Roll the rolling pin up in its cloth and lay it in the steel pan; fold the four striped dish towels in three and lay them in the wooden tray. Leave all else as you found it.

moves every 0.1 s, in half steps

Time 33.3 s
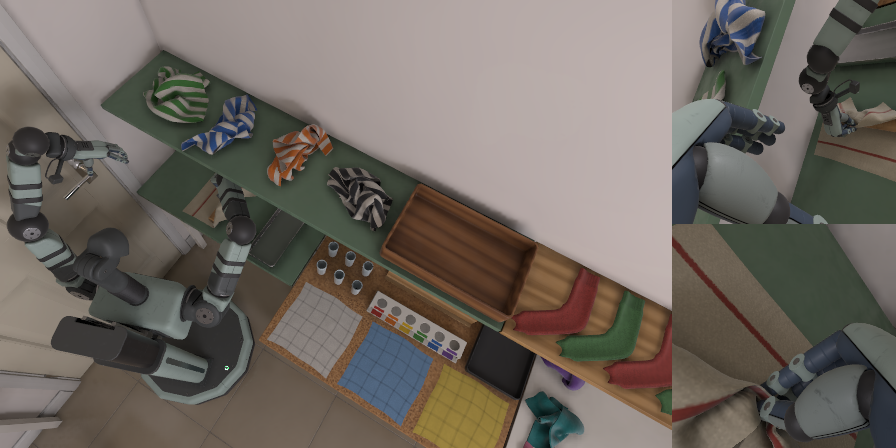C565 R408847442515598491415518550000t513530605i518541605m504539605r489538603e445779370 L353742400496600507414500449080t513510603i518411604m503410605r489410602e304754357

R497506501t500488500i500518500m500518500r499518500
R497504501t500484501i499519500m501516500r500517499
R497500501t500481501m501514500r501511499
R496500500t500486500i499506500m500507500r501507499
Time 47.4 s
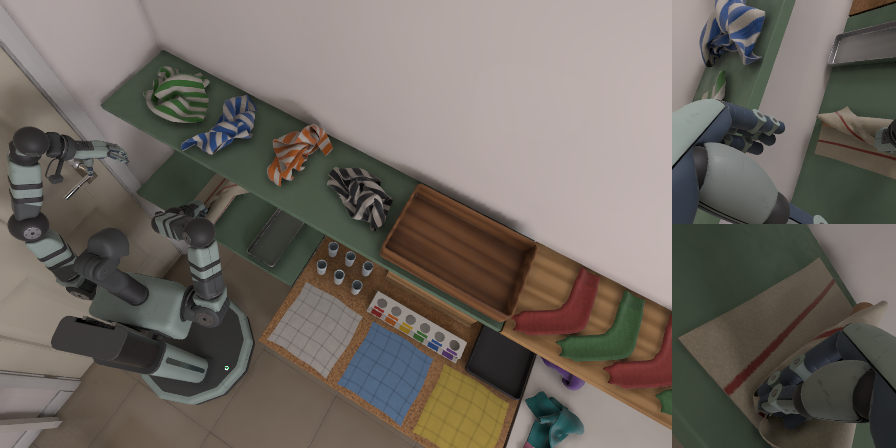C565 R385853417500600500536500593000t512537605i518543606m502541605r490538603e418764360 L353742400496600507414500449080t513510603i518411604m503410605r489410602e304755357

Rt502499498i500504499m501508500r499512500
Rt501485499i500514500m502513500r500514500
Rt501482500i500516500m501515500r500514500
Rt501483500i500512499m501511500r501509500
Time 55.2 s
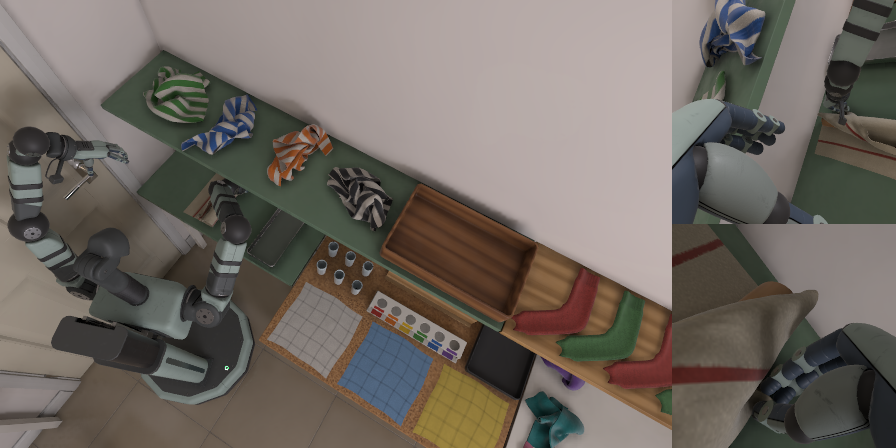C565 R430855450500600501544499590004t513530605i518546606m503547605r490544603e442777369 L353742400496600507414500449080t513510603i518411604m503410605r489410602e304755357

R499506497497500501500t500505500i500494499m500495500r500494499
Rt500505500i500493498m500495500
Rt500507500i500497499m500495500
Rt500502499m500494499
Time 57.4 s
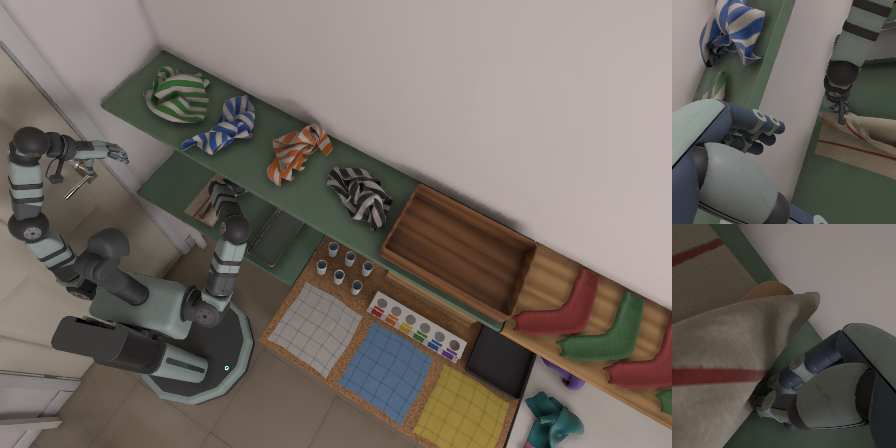C565 R430855450499600500544500590000t514533606i518542605m507542606r490538602e441777369 L353742400496600507414500449080t513510603i518411604m503410605r489410602e304755357

R504478497
R506466497
R506462497
R504462502504498497500
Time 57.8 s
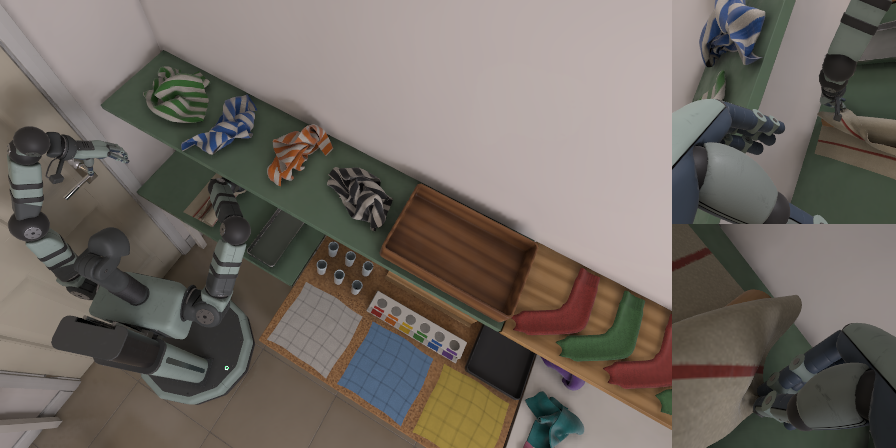C565 R431850449499600500544500590000t514533606i518542605m507542606r490538602e441774367 L353742400496600507414500449080t513510603i518411604m503410605r489410602e304755357

R501466507506494497500
R499468511508492498500
R499466511508492498500
R499466511508492498500
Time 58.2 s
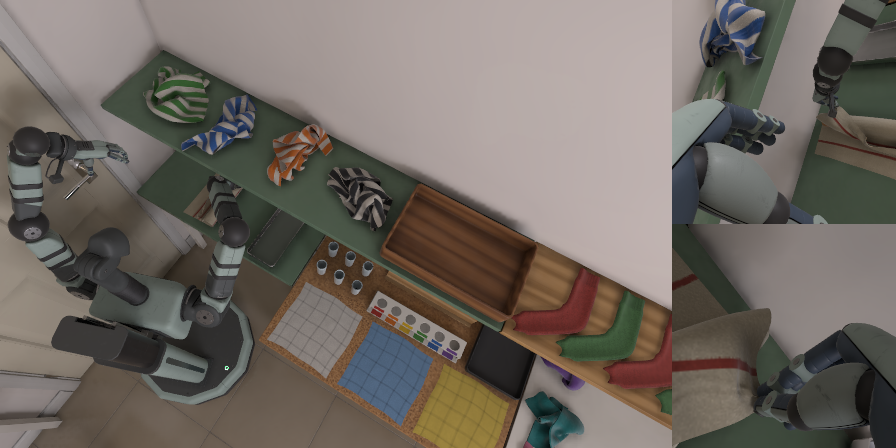C565 R431844452501600504540496591000t513534605i518542605m507542606r490538602e441772365 L353742400496600507414500449080t513510603i518411604m503410605r489410602e304755357

R497468510506492497500
R499480506
hold
hold
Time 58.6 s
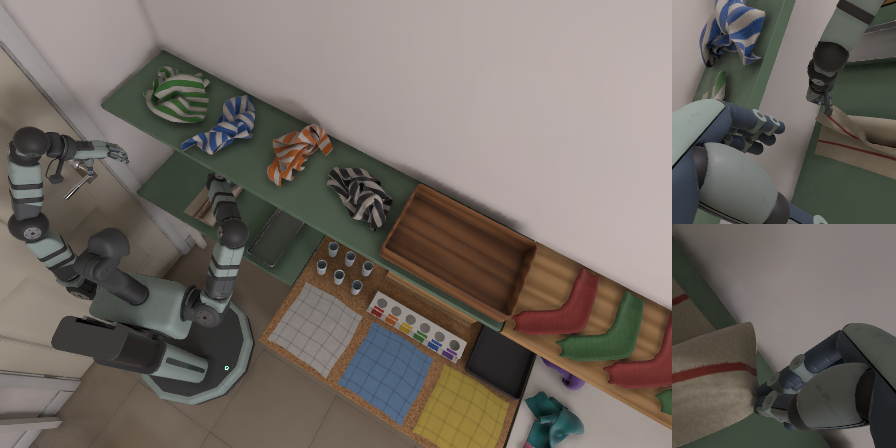C565 R430839454503600508536492593000t513534605i518542605m507542606r490538602e441771364 L353742400496600507414500449080t513510603i518411604m503410605r489410602e304755357

hold
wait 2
R493488510505498498500
R485476519508496498500
R481470524508496498500
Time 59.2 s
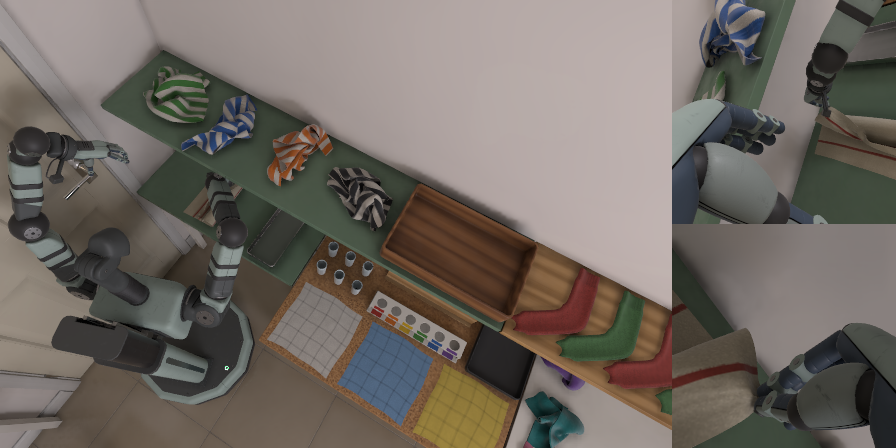C565 R429836456503599510535489593000t513534605i518541605m507542606r490538602e440771364 L353742400496600507414500449080t513510603i518411604m503410605r489410602e304755357

R481470524508498498500
R481474524509498496500
R482480525509496496500
R479494527508496498500
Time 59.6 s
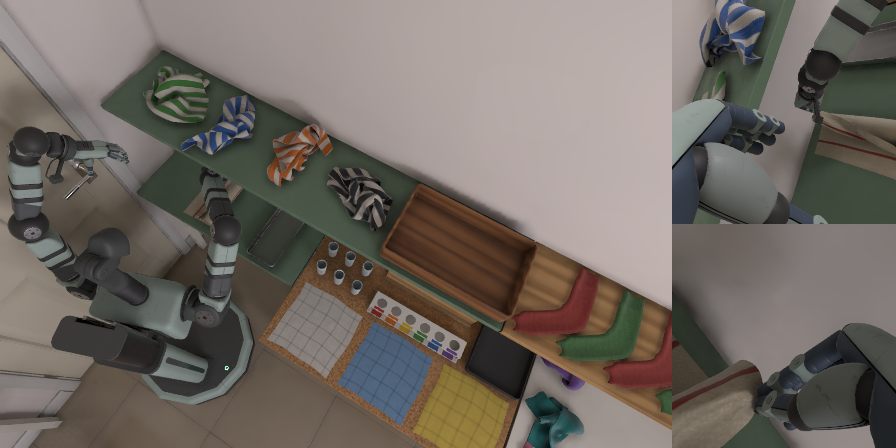C565 R425831462505598516532483593000t513534605i518541605m507542606r490538602e435771366 L353742400496600507414500449080t513510603i518411604m503410605r489410602e304755357

R476506528508496498500
R472512526508494498500
R474514527508494498500
R475516525508496498500
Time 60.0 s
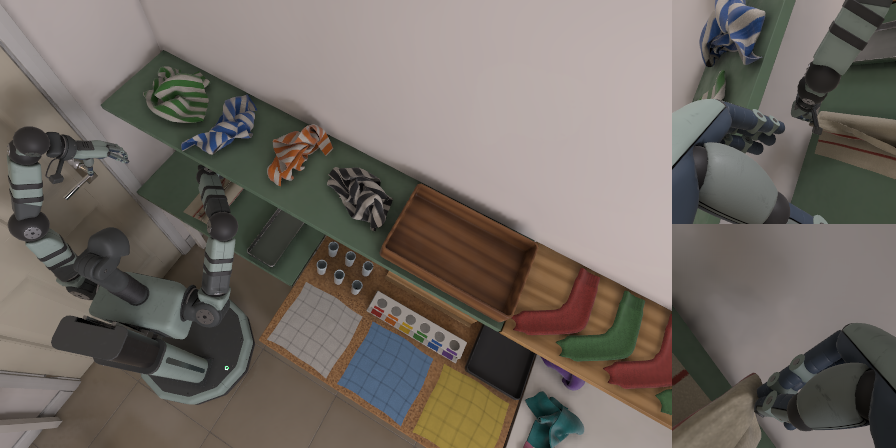C565 R420833467506598521529478593000t513534605i518541605m507542606r490538602e431774370 L353742400496600507414500449080t513510603i518411604m503410605r489410602e304755357

R479520523507498499500
R478526520
R482530517
R481532515
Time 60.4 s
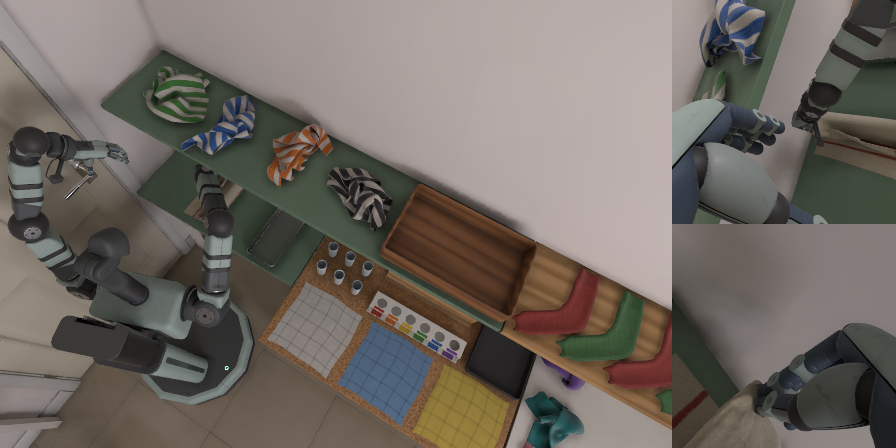C565 R415839473507597525527474593000t513534605i518541605m507542606r490538602e428778375 L353742400496600507414500449080t513510603i518411604m503410605r489410602e304755357

R483532516
R484534512
R489536508
R494538503
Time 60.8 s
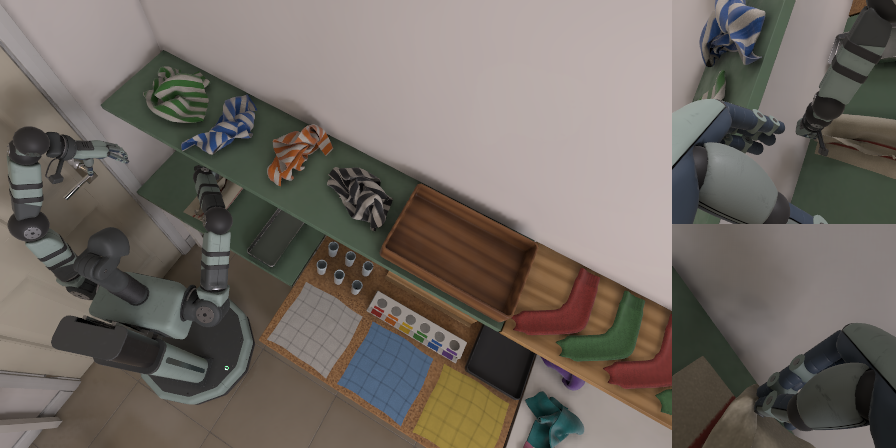C565 R412847476506597525527474593000t513534605i518541605m507542606r490538602e425783379 L353742400496600507414500449080t513510603i518411604m503410605r489410602e304755357

R496538503
R498524499
hold
hold
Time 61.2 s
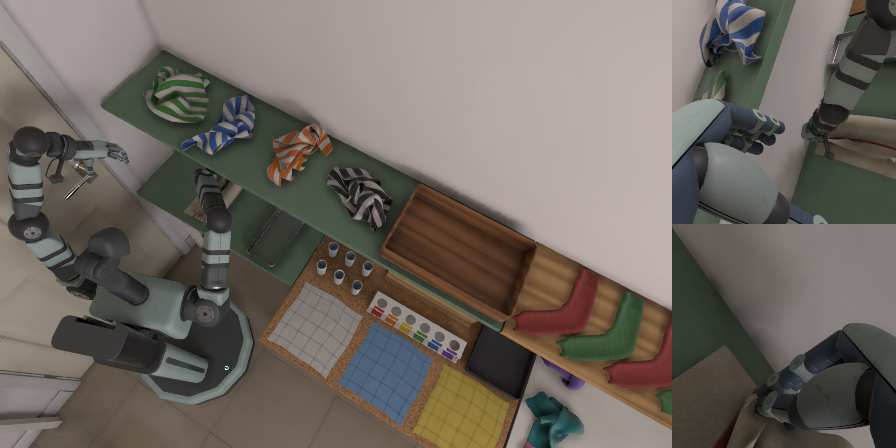C565 R411852476506597525527474593000t513534605i518541605m507542606r490538602e424785380 L353742400496600507414500449080t513510603i518411604m503410605r489410602e304755357

hold
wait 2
Rt504532483i497482491r500501500
Rt502520491i499492496m497497497r499506501
Rt500501497i500507500m497507499r499513501
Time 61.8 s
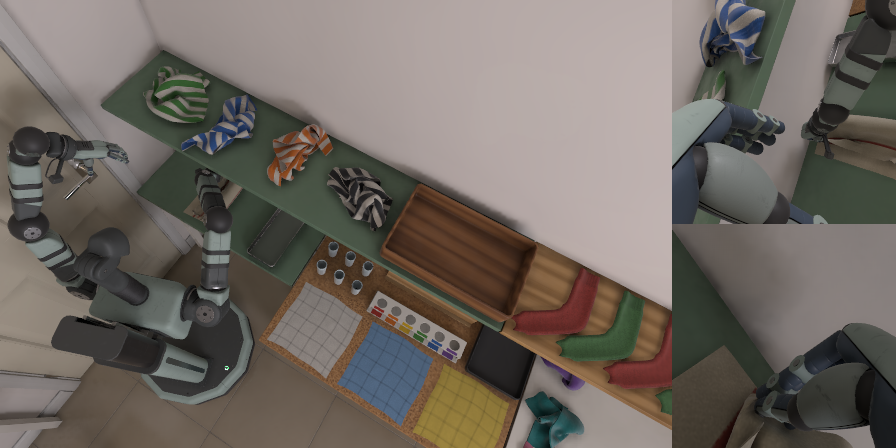C565 R411852476506597525527474593000t513534605i518540605m507542606r490538602e424785380 L353742400496600507414500449080t513510603i518411604m503410605r489410602e304755357

Rt500489499i500512500m498513499r500513500
Rt501487500i499518501m499514500r500513500
Rt501487500i499514499r501508500
Rt500495500i499506500m499504500
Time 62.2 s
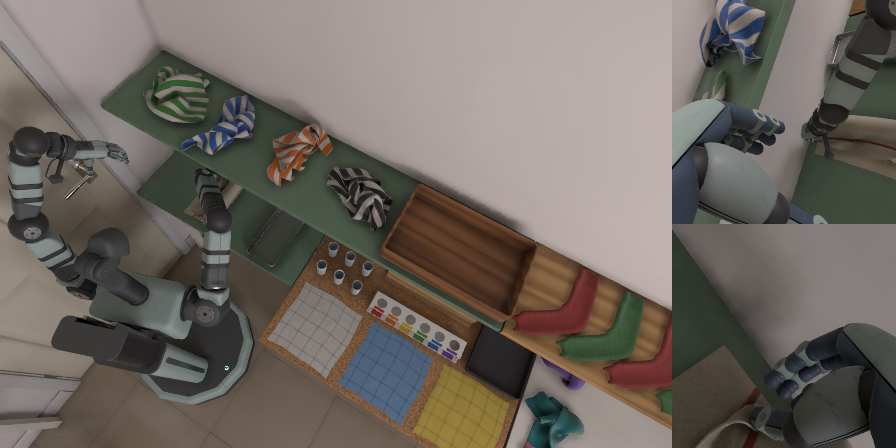C565 R411852476506597525527474593020t513523604i518556605m504556605r489555602e424785380 L353742400496600507414500449080t513510603i518411604m503410605r489410602e304755357

hold
Rm500499500
hold
hold
R497468494
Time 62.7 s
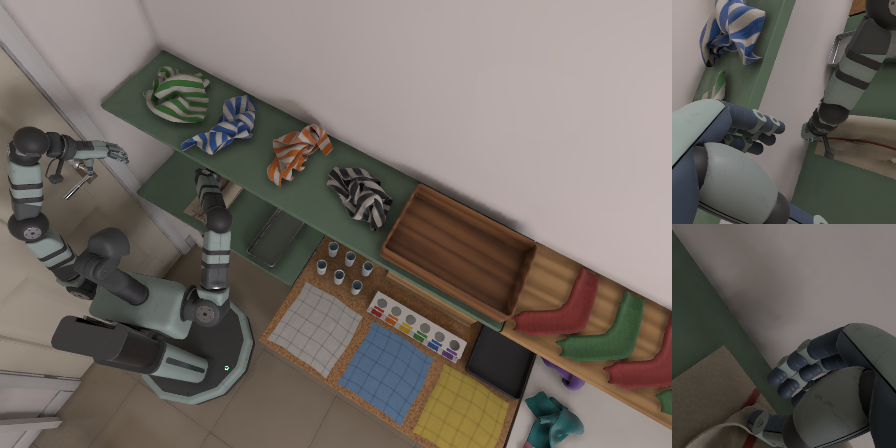C565 R411852476506597525528474593022t513522604i517557605m503556605r490556602e424785380 L353742400496600507414500449080t513510603i518411604m503410605r489410602e304755357

R493438487501496498500
R495440475504484497500
R500462462507472499500e557466465
R503474456509466500500e574470460
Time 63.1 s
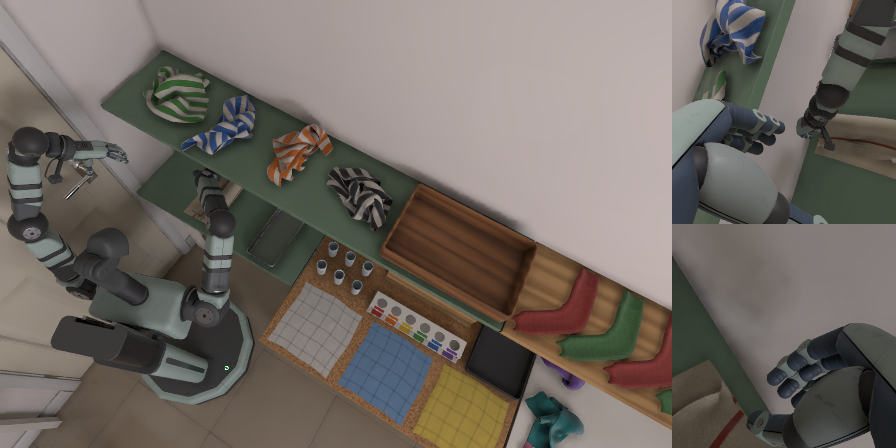C565 R410841471504596529514471595022t513522604i517557605m503556605r490556602e430778374 L352742400496600507414500449080t513510603i518411604m503410605r489410602e304755357

R503476456509464500500e570476458
R501480455507464499500e567484459
R502484458507464499500
R505492462506464501500
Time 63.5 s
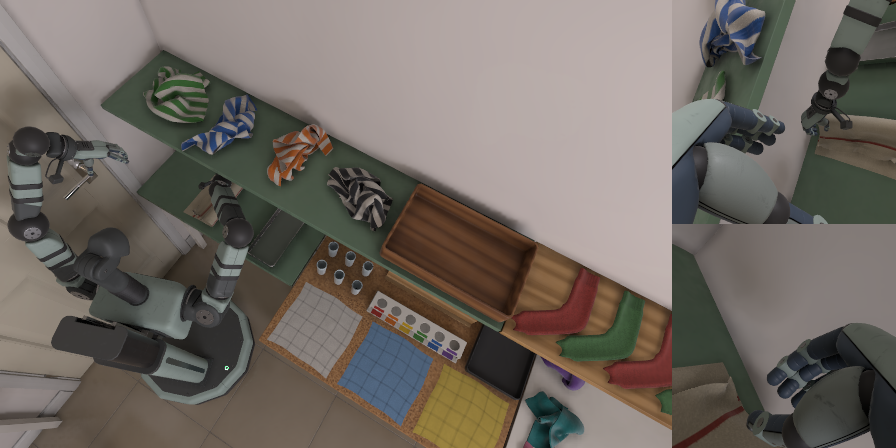C565 R410838463497594534492466594022t513522604i517557605m503556605r490556602e444774365 L353742400496600507414500449080t513510603i518411604m503410605r489410602e304755357

R508500464505464503500
R507506465504462505500
R507506465504462505500
R507504465505464503500
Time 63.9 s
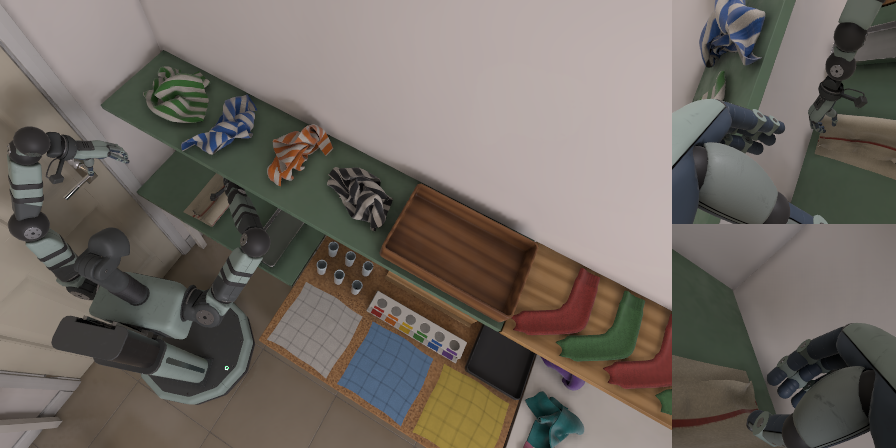C565 R411838455484592535466462586022t513522604i517557605m503556605r490556602e457777359 L353742400496600507414500449080t513510603i518411604m503410605r489410602e304755357

R506504464505464503500
R505504466505464503500
R506506467504462502500
R506506467504462502500
